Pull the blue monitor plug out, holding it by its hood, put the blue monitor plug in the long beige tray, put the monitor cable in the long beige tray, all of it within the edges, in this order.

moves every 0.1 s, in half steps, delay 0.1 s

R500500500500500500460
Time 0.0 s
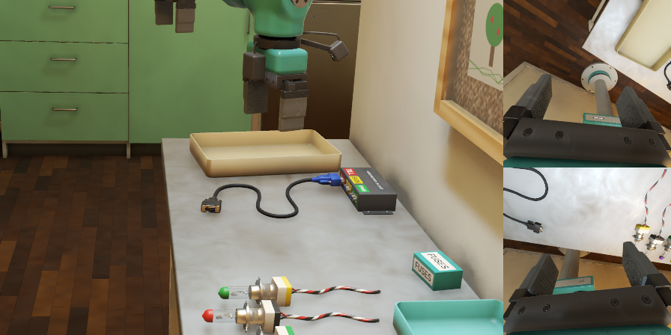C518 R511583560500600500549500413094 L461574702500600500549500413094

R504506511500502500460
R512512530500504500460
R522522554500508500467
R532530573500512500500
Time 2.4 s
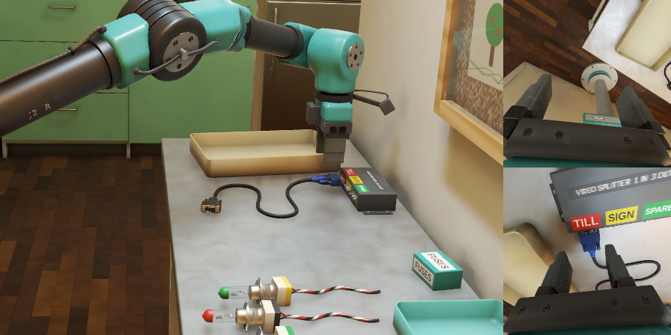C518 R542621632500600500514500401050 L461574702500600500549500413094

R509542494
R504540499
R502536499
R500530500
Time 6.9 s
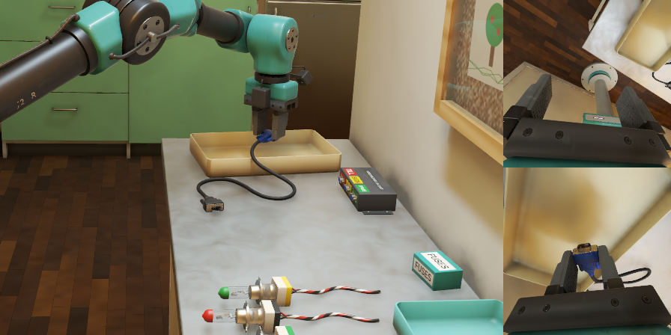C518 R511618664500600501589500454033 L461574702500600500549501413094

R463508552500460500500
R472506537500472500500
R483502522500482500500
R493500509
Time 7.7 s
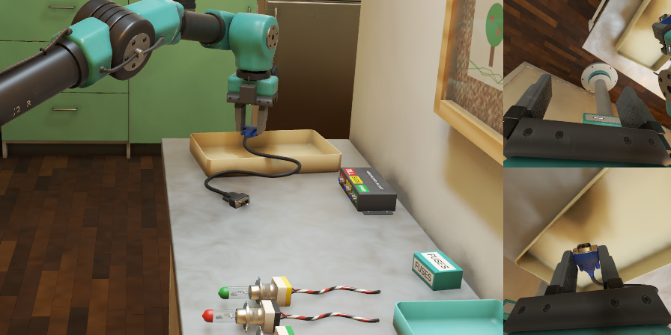C518 R504620673500600500597500475033 L461574702500600500549500413094

R476544516500504500500
R478546515500504500500
R485542510
R495526504
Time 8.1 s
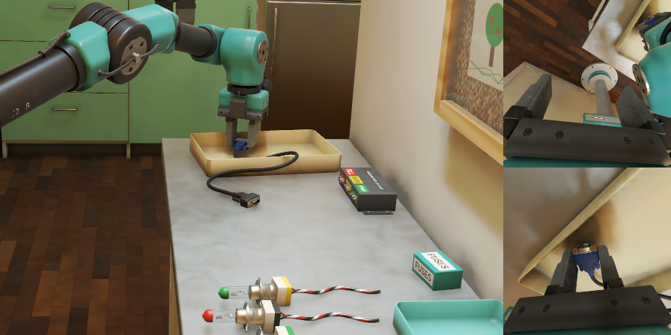C518 R499630676500600500596500473033 L461574702500600500549500413094

R500514500
hold
hold
R500500500
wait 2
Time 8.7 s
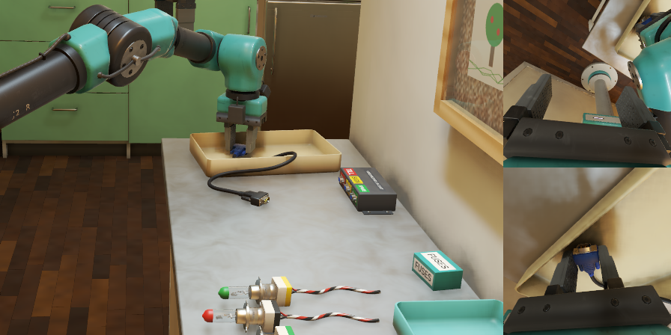C518 R499631676500600500596500473033 L461574702500600500549500413094

hold
R500500500500500500513
hold
hold
hold
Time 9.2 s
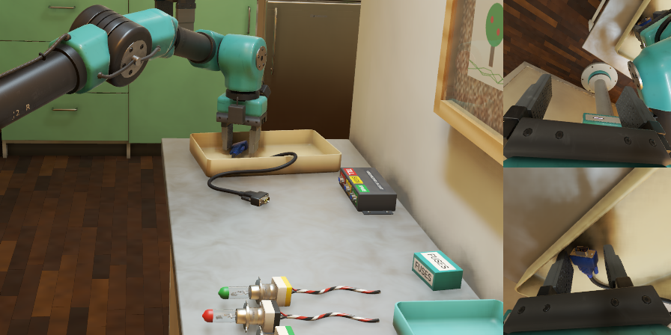C518 R499631676500600500596500473046 L461574702500600500549500413094

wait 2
R500478500
R499456496
R501438482500492500500
R507436463500480500500
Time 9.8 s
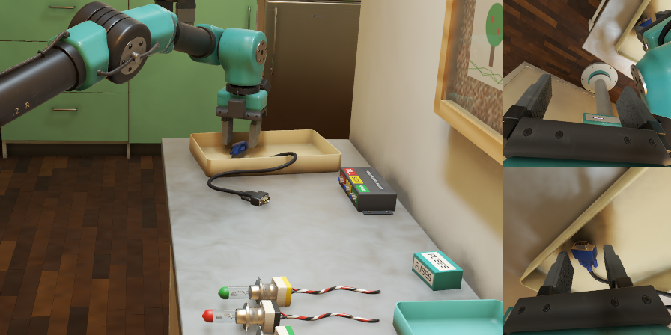C518 R499625675500600500596500474046 L461574702500600500549500413094

R509458436500464500500
R510488412500452500504
R512504400500446500500
R514506395500444500500
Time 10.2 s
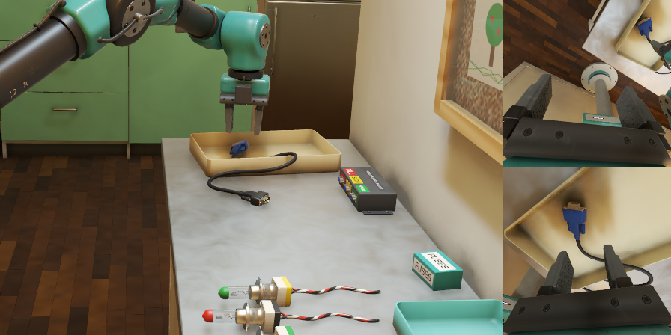C518 R501618660500600500600500503050 L461574702500600500549500413094

R514506395500444500500
R515506393500444500500
R513506393498442501500
R511508394498442501500
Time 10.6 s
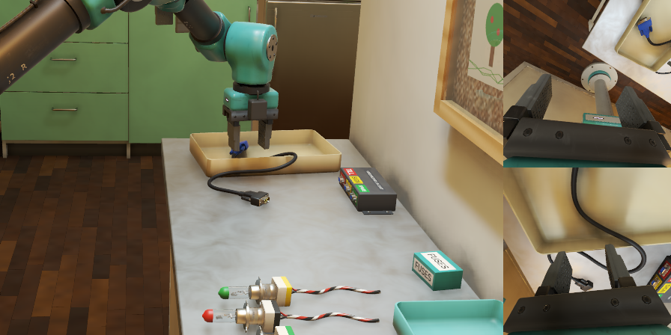C518 R504620637500600501590500544050 L461574702500600500549500413094

R513508393500444500500
R513506398500446500500
R510504418499456498500
R507504443497468499500
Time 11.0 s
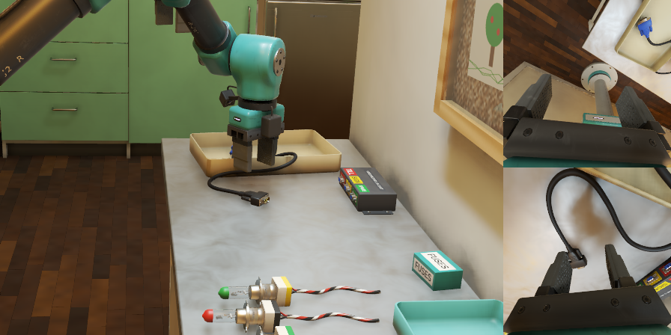C518 R507621614500600501564500577050 L461574702500600500549500413094

R505502470498484501500
R502500488500494500500
hold
hold
